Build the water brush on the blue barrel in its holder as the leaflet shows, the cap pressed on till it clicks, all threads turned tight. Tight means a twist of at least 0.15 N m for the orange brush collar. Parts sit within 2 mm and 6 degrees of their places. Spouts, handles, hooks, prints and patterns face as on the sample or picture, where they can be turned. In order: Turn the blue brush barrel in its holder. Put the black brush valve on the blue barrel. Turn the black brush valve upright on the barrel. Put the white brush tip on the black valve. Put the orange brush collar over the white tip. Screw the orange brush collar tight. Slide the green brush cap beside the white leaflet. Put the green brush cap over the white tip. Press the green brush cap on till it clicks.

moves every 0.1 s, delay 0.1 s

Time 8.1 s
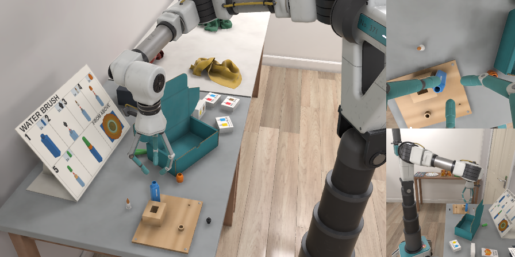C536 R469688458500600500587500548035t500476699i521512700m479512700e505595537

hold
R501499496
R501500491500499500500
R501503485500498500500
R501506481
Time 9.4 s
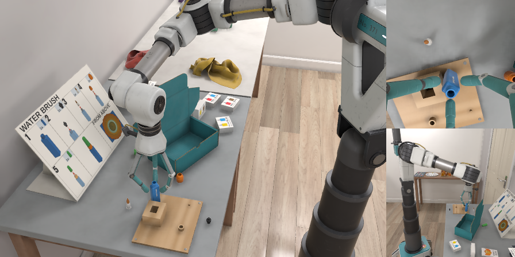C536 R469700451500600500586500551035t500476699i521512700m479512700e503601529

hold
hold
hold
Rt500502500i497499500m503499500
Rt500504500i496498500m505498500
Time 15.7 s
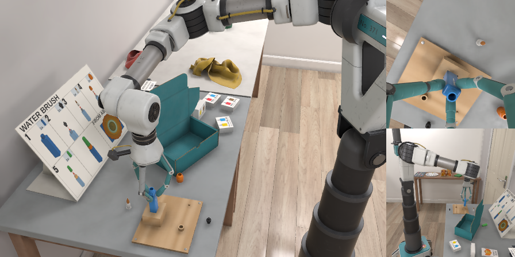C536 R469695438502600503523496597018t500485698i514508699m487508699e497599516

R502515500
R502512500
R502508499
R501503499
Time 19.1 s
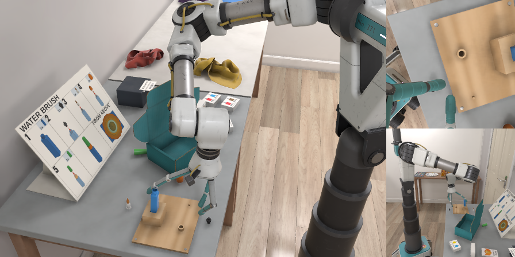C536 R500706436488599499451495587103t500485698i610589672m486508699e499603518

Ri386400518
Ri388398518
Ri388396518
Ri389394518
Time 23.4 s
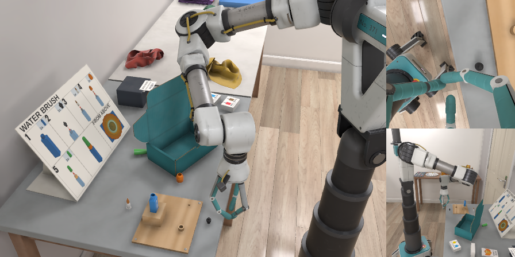C536 R526710436500600500442500582024t500484698i509480691m486508699e501610516

R514501505500497497500i508522507
Ri505516503
Rt500499500i501509501
hold
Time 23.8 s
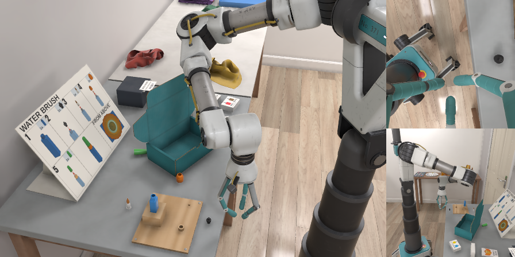C536 R530711438504600500440502580023t500482699i516507699m484509699e501610517

R501500499
hold
hold
R501500499
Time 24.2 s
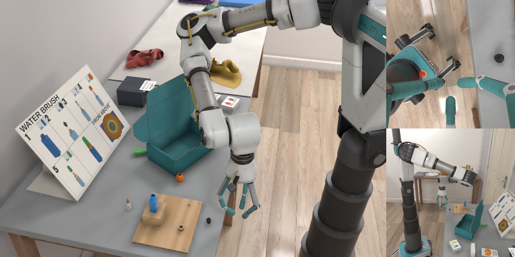C536 R530711438504600500439502580024t500482699i516509699m484509699e501610517

R501501498
hold
hold
hold
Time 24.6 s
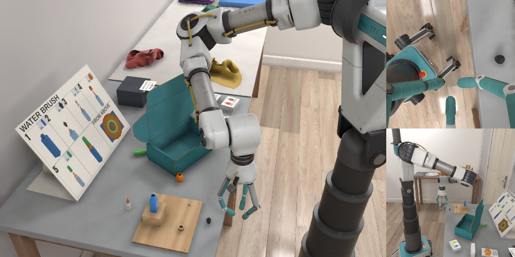C536 R530711437504600500439502580024t500482699i516509699m484509699e501611517

hold
R496499499500501500500
R489499498
R477499497500503500500
R467499496500504501500e498491503
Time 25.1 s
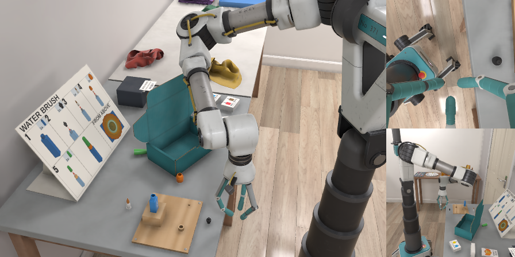C536 R527711437504600500440502580024t500482699i516509699m484509699e501610517

R460500495500505501500e497490502
R458500494500505501500
R465500495500504501500
R474499496500503501500
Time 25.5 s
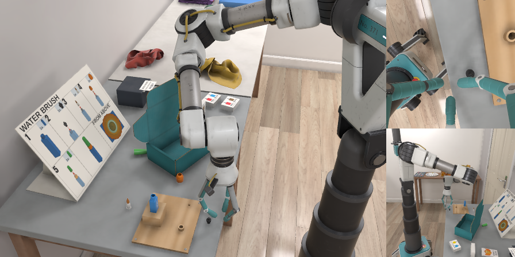C536 R514712436504600500445502583024t500482699i516509699m484509699e500607517

R485499497
R493499498
hold
hold
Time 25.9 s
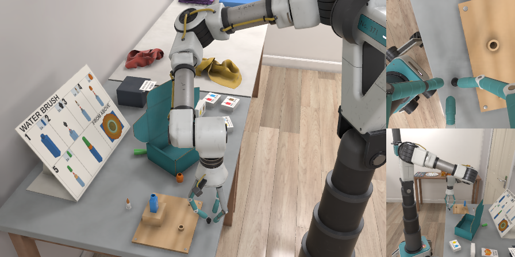C536 R510712435503600500446502584024t500482699i516509699m484509699e500607517

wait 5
R501499500
hold
hold
R501501500
R501505500
R502511500500501501500
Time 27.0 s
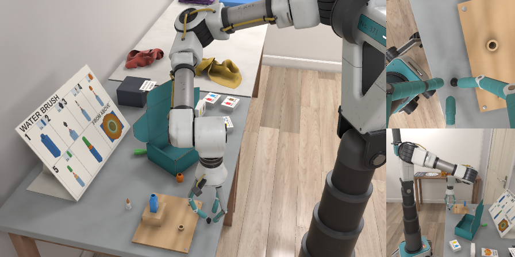C536 R510712435503600500446501584024t500482699i516509699m484509699e500607517

R502515500
R501514500
R501512500
hold
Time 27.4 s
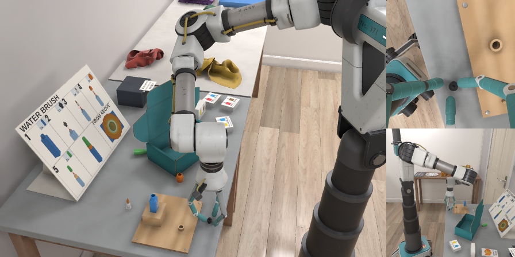C536 R510717435502600500447501585024t500482699i516509699m484509699e500609517

hold
hold
hold
Rt500502500i499499500m502499500
Rt500504500i497498500m504498500
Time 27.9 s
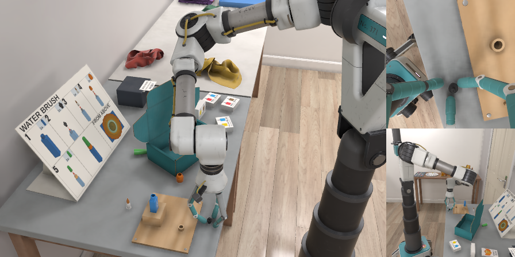C536 R510718435502600500447501585024t500482699i516509699m484509699e500610517

Rt500504500m504498500
Rt500504500i497498500m504498500
Rt500504500i497498500m504498500
Rt500504500m504498500
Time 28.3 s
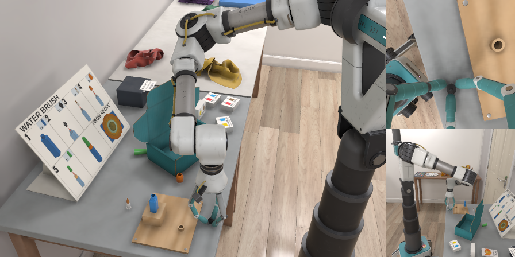C536 R510718435502600500447501585015t500486699i513507699m488507699e500610517

Rt500504500i497498500m504497500
Rt500504500i497498500m504497500
Rt500502499i498499499m503498498
Rt500505498i494496497m507496497
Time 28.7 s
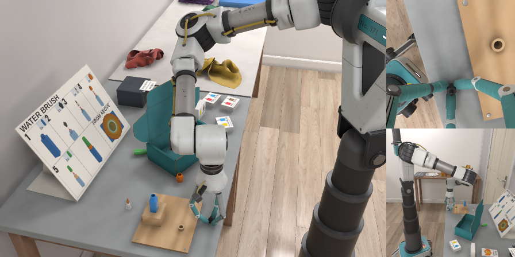C536 R510718436502600500447501585009t500490700i511506700m491505700e500610517

hold
R501497499i494496498
R501494499m504497498
R499486500i494496498
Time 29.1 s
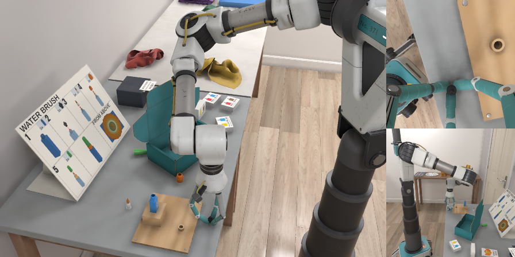C536 R510717435502600500447501585006t500491699i510506699m494504699e500610517

R496478500m504498499
R489467500
R481459501
R471454501
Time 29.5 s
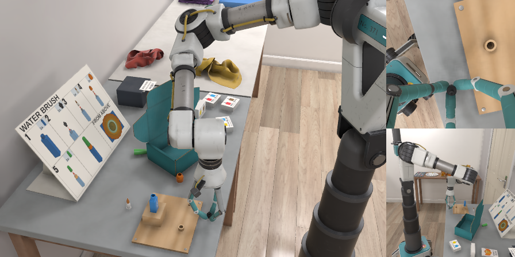C536 R508710436502600500447501585006t500491699i510506699m493504699e499605519

R462453502
R453456502501500499500
R447462503
R444471503
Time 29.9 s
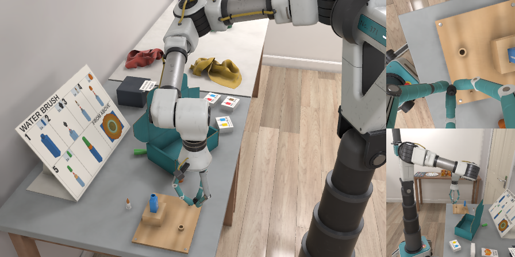C536 R495696436502600500447501585006t500491699i510506699m493504699e498597521

R444480504
R450488503
R459496503
R473501502e498498495
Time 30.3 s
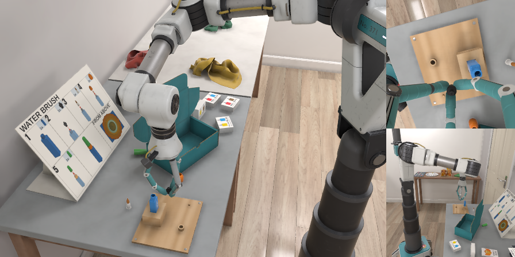C536 R477690438503600501447501585006t500491699i510506699m493504699e497594520

R484504500
R493503500
Ri494495498m505499499
hold
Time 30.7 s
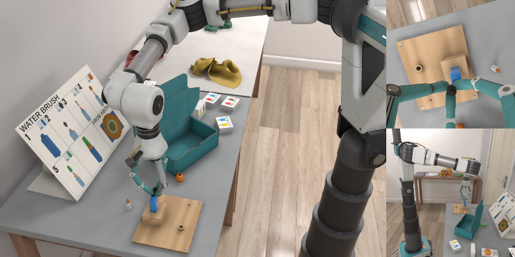C536 R471691438503600501447501585006t500491699i510505699m493504699e497594519

hold
R501499499t500503499i495497498m502500499
hold
R500500500m502499499
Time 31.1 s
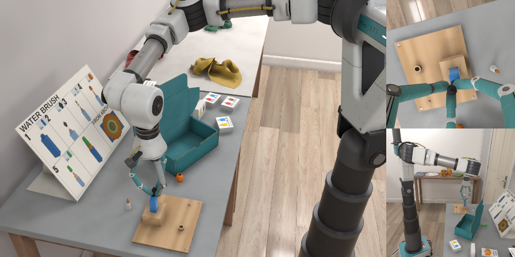C536 R471691438503600501447501585006t500491699i510505699m494505699e497594519

R499501501499500500500
R499503502
R499505502
R500506501499500500500
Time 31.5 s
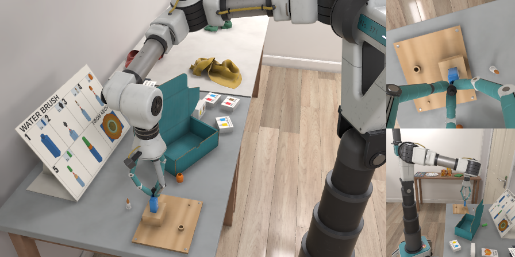C536 R471692439503600500447502585006t500491699i510505699m493505699e497595519

R501505500
R501504499
hold
Rm504499499
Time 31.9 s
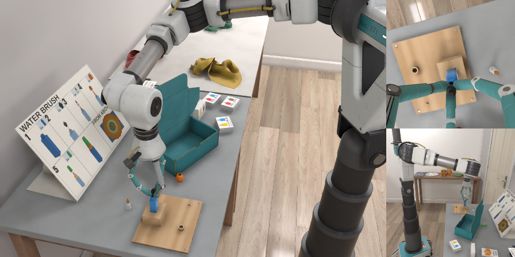C536 R470693439503600499447502585006t500491699i509505698m493504699e497595520

Rt500504498i495496499m505498498
Ri496496499
hold
Rt500505499
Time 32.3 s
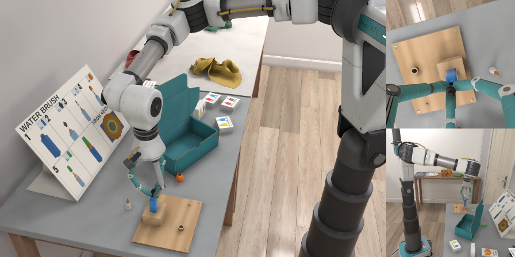C536 R470693439503600499447502585006t500491698i509505697m493504699e497595520

R502501500
R502499500
R502497500
R502495499
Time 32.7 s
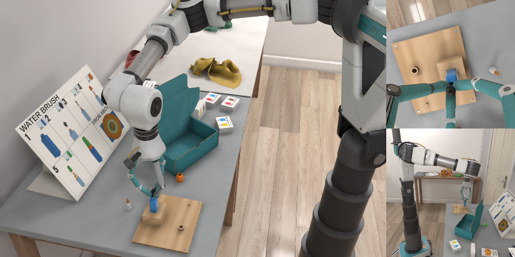C536 R470693439503600499447502585006t500491699i510505698m493504699e497595520

hold
R502496499t500503499i495496499m502499499
hold
hold
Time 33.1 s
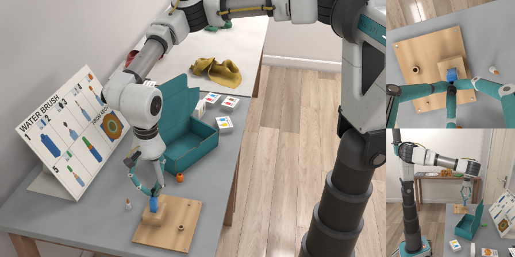C536 R470692439503600499447502585006t500491699i510505699m493505699e497595520

hold
R501497499
R501496499
R501494499499500500500
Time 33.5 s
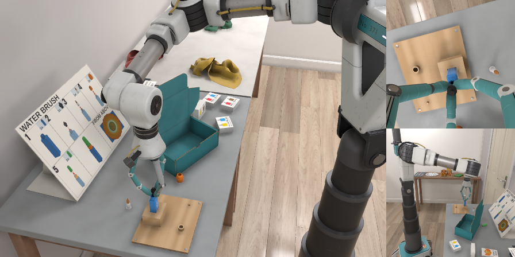C536 R470692439503600499447502585006t500491699i510505699m493505699e497595520

R501494499
R501496499499500501500
R501499499499500501500
R501501500
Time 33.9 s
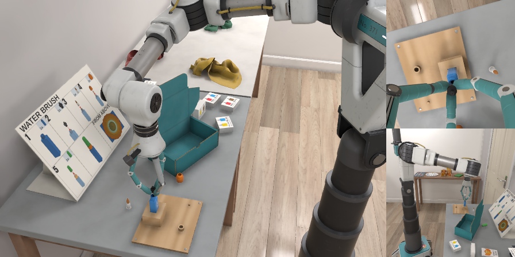C536 R470691439503600498447503585006t500491699i510505699m493505699e497594521

R501502500
hold
hold
hold
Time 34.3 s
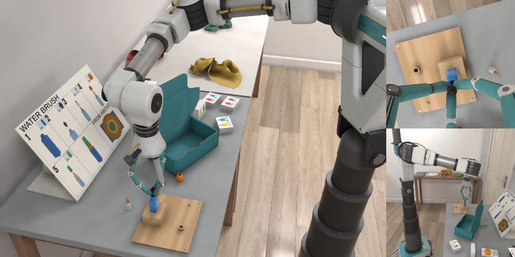C536 R470692439502600497447503585006t500491699i510505699m493505699e498595521

hold
Rt500501500i497498499m501499500
Rt500501500i500500501m500500501
Rt500499500i501500500m499501500
Rt500498500i501501500m499501500
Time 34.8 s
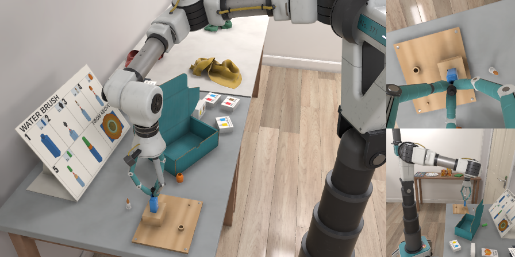C536 R470692439502600497447503585008t500491699i511506700m493505700e498595521

Rt500497499i502501499m498501499
Rt500497500i503501500m497502500
Rt500496500i502501500m495502500
hold
